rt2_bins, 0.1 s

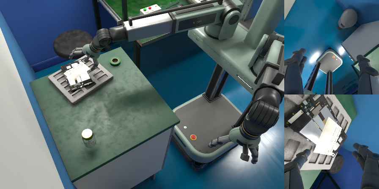R 759 -413 91, 43 -40 -81, 59 -56 59, 110, tips 0 -64 145, 12 63 147, -12 63 147. L 507 391 227, 0 0 -100, 64 -77 0, 126, tips 0 75 145, 12 -74 147, -12 -74 147. Camera 960 495 997, -32 -50 -80, -85 52 2

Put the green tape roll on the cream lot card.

0 126 128 130 131 127 127 42 128 133 128 128 123 128 128 124 128 128 128 128 128 128 128 0 128 128 128 128 128 128 128 128 128
